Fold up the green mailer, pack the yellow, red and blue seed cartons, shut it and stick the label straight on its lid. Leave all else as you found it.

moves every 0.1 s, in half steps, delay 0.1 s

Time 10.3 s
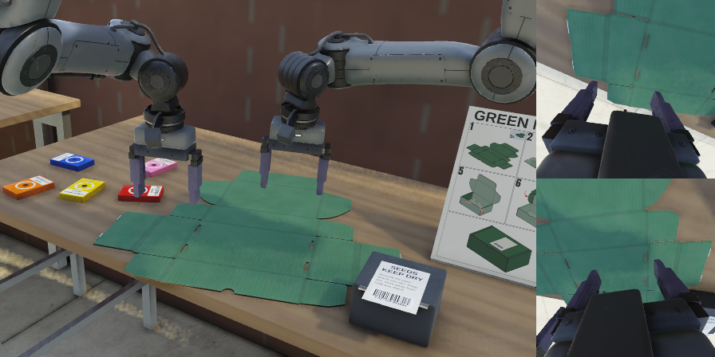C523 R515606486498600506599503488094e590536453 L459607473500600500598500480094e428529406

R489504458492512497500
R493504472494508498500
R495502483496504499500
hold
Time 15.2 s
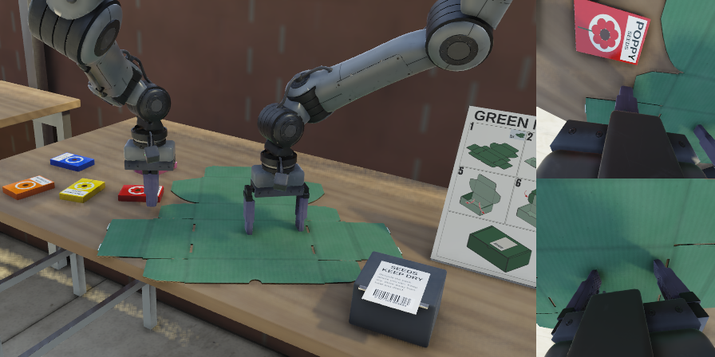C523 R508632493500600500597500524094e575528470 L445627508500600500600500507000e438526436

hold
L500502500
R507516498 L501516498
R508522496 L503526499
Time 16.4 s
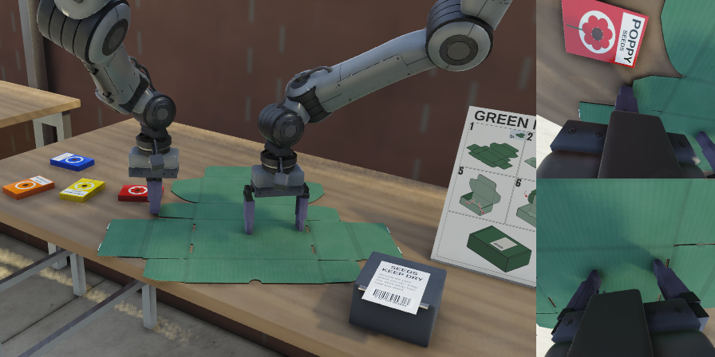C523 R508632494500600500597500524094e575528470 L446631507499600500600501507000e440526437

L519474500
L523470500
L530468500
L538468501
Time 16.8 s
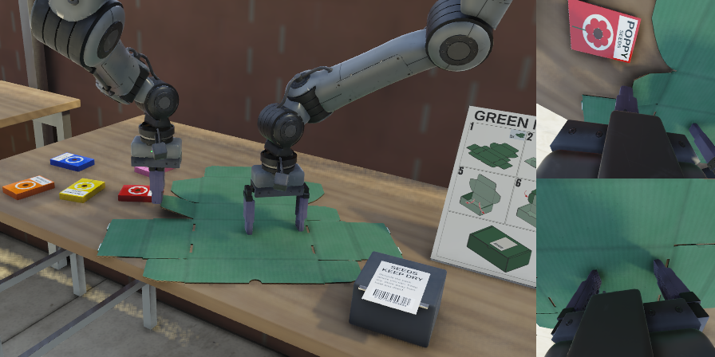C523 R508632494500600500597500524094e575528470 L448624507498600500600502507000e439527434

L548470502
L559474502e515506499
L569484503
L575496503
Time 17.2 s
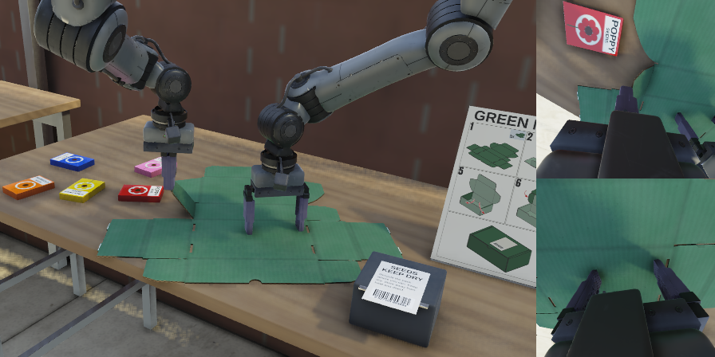C523 R508632494500600500597500524094e575528470 L455617508498600500600502507000e441528434

L582514503
L569522503
L558538503
L547550504
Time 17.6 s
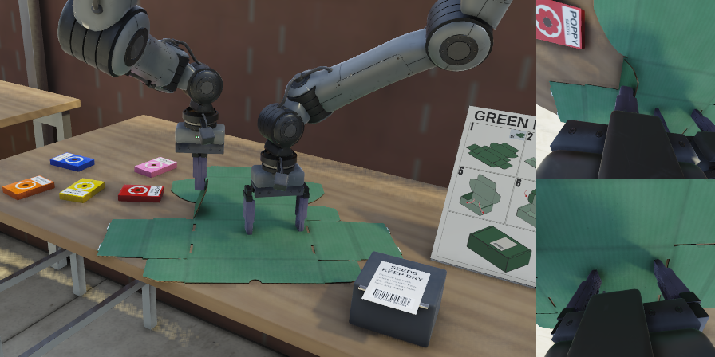C523 R508632494500600500597500524094e575528470 L471618509499600500600501507000e448529436

L529554502
L517548500
L507528498
L501508492
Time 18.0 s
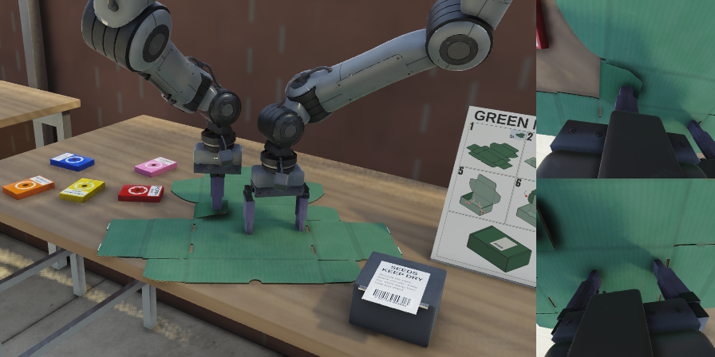C523 R508632494500600500597500524094e575528470 L479629510499600500600501507000e454528441

L494494458
L487482417
L474478398
L466480405
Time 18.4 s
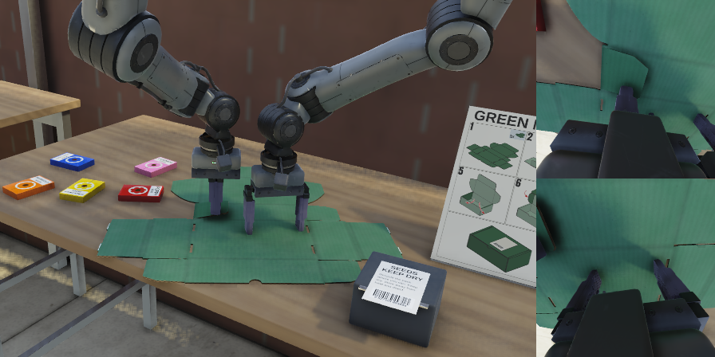C523 R508632494500600500597500524094e575528470 L478628501500600500600500507000e449532431

L454488408e448506412
L445492409e444496417
L439496413
L441498414
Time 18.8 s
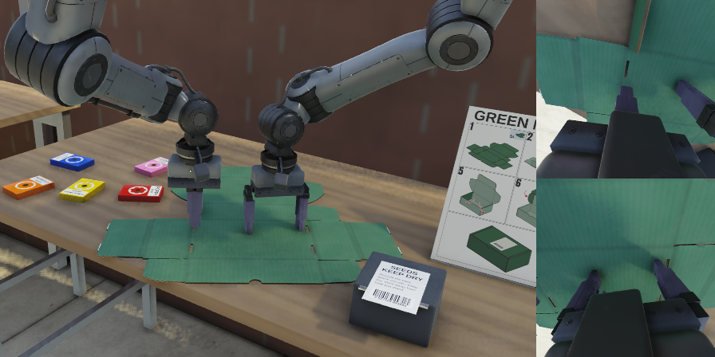C523 R508632494500600500597500524094e575528470 L469625481500600501600500507000e438534411

L441498416
L443500416500498500500
L445512421
L452522430
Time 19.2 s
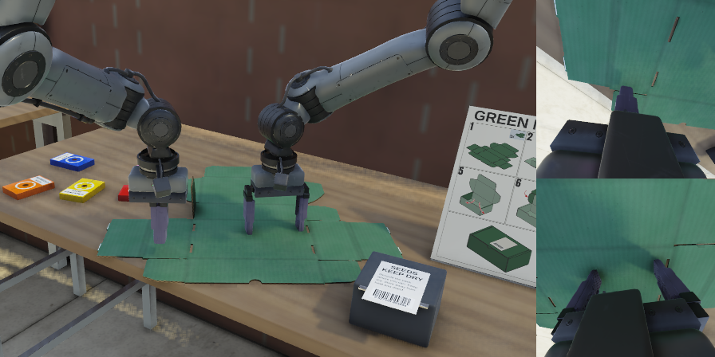C523 R508632494500600500597500524094e575528470 L456624463500600501600500508000e427529394

L470518458
hold
hold
hold
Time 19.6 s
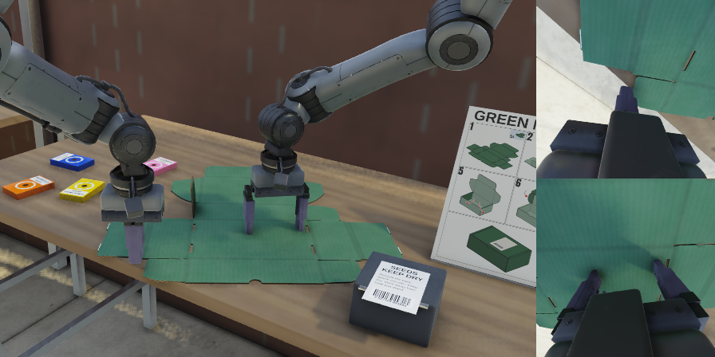C523 R508632494500600500597500524094e575528470 L449628453500600501600500508000e422525387

L498514499
L496528499
L498524499
L503512499
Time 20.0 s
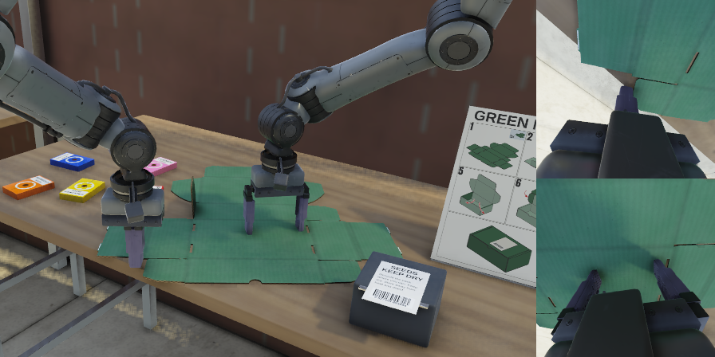C523 R508632494500600500597500524094e575528470 L449631453500600500600500508000e423526388

L511506500
L517500500
L516494502
L509486499
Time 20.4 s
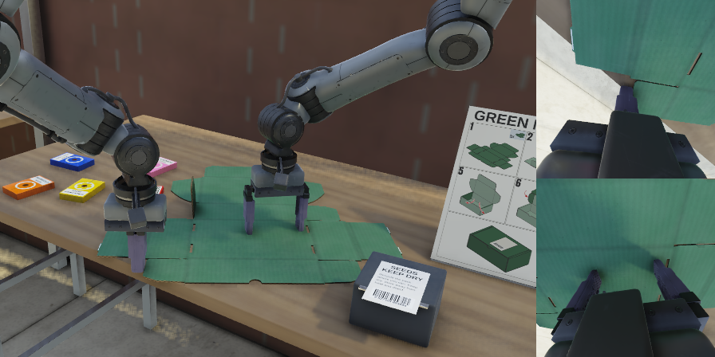C523 R508632494500600500597500524094e575528470 L450632453499600500600501508000e424526388

L511480500
L513478500
L517474500
L521470501
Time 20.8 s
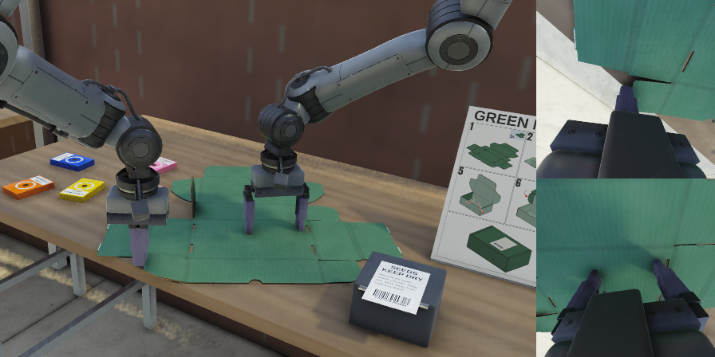C523 R508632494500600500597500524094e575528470 L451628453498600500600501508000e423526387

L529468502
L537468503
L548468502
L558472503e520514505
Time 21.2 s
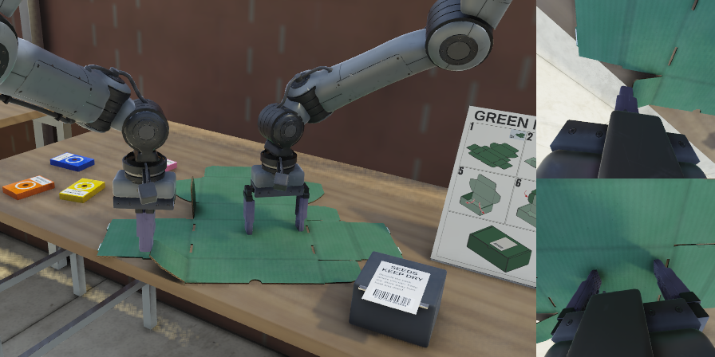C523 R508632494500600500597500524094e575528470 L454621454498600500600502508000e424526386

L569482503e526518509
L571492504e533518509
L569504503
L566520504
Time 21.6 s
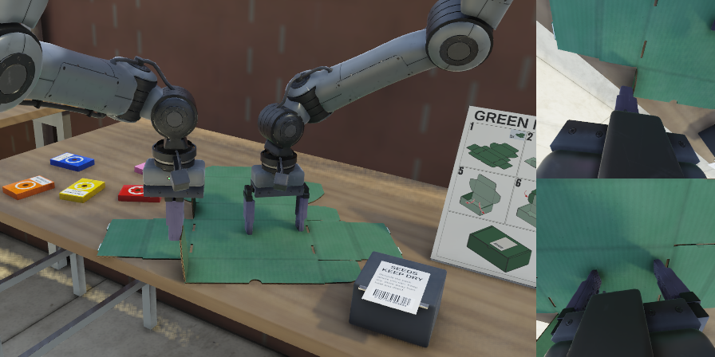C523 R508632494500600500597500524094e575528470 L468616455499600500600501508000e430530387

L558538503
L545552503
L530556500
L517548500
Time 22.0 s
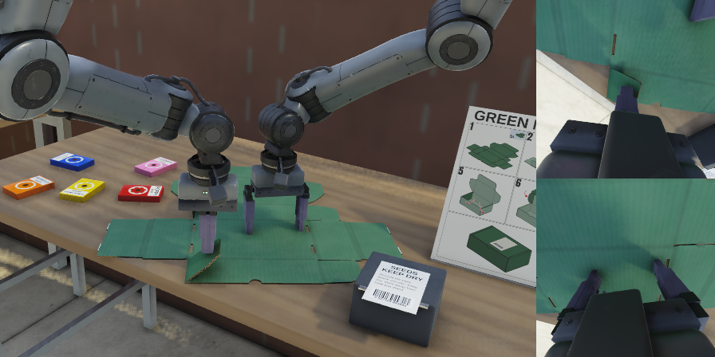C523 R508632494500600500597500524094e575528470 L481624456500600500600500508000e435532392

L506528500
L501508503501506498540
L496498522501536492540
L493488544503566486540e471488553
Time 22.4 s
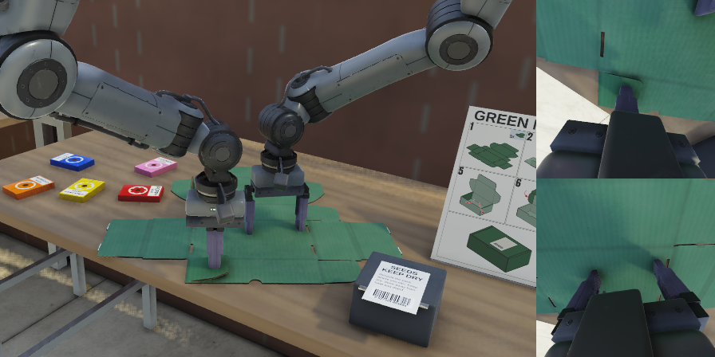C523 R508632494500600500597500524094e575528470 L483630456500600500600500506000e435533395

L491482561508580484540
R510518497 L489478555509582482540
R518488502500504500500 L496478554510582482540
R535458510500508500460 L502478556514582484540
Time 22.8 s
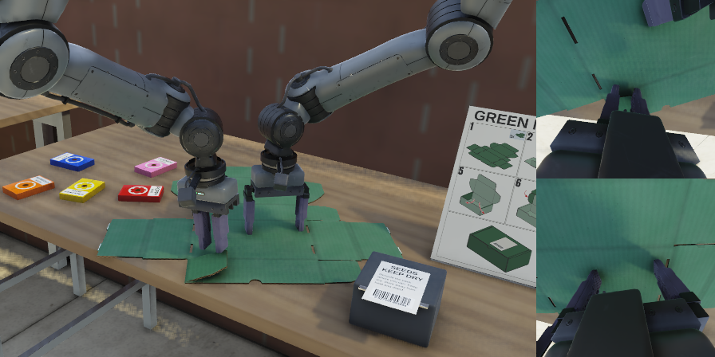C523 R508632494500600500597500524094e575528470 L481626467512599501587490452031e429530408

R553452529502508501460e564498512 L510482555517582483535
R569472544500508500460 L510490555521580484500
R579490547500508500500 L510512544523578483500
R581500546500508500460 L509534529522572485500
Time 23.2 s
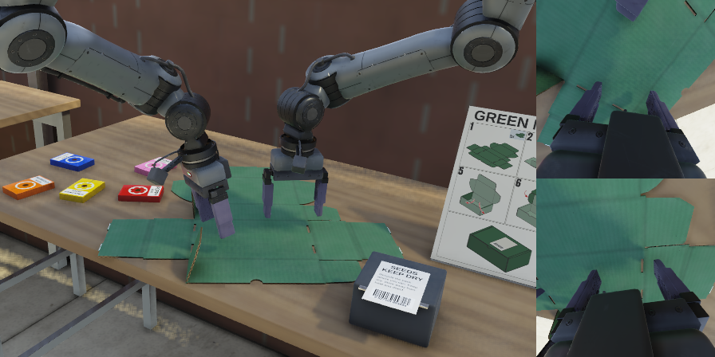C523 R519624499500600500598500518088e587528472 L482623479526597502542491409080e425525420

R581504546500508500460 L504536514516544491500
R578506549500508500460 L500528506508516496500
R575516546500508500460 L498524499
R565526538500508500463 L501522498
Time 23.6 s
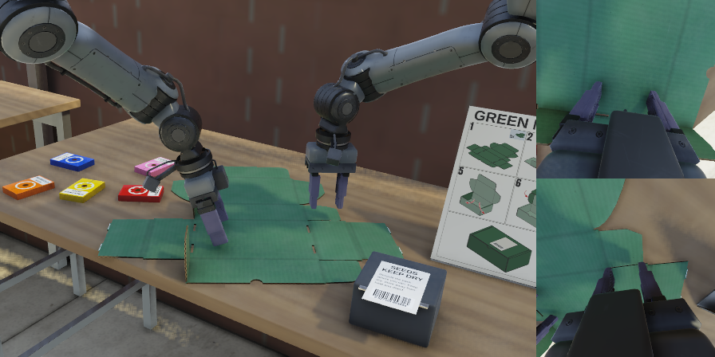C523 R537624510500600501599500512037e599526473 L483629483534594503507500400080e427524426

R539520522500506500500 L499514497
Re504494508
hold
hold
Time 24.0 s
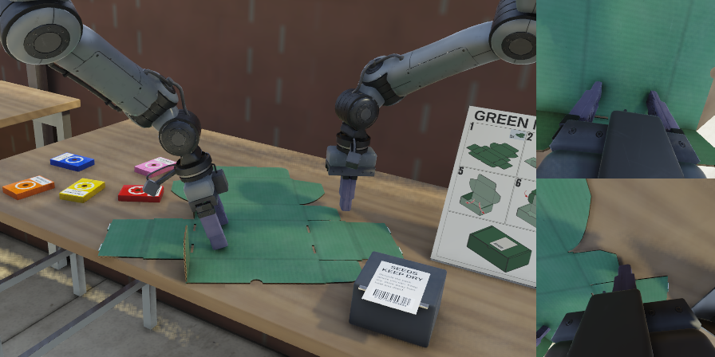C523 R546628515500600500600500508000e602524475 L483630483534594502507500400080e428525427

R502514501 L499520496
R503528503 L498524493
R504524501 L498526493
R500514500
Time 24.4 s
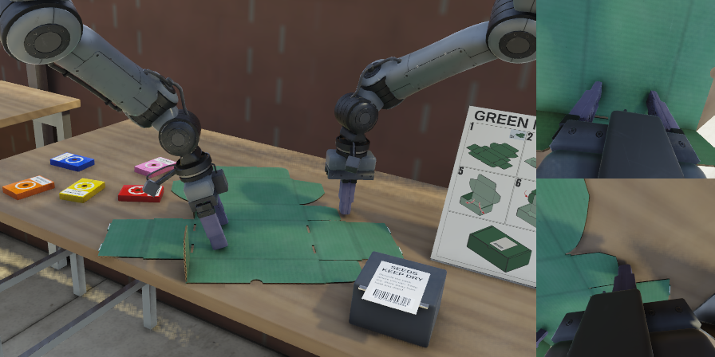C523 R546631515500600500600500508000e600524475 L483631483535594502507500400080e428525427

R491506497
R484500497
R482494496
R488486498
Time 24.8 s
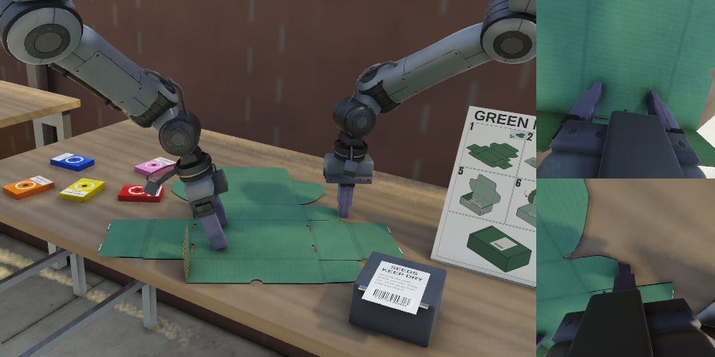C523 R545632515501600500600499508000e598525475 L483631483535594502507500400080e428525427

R486480497
R484476497
R480472497
R476468496
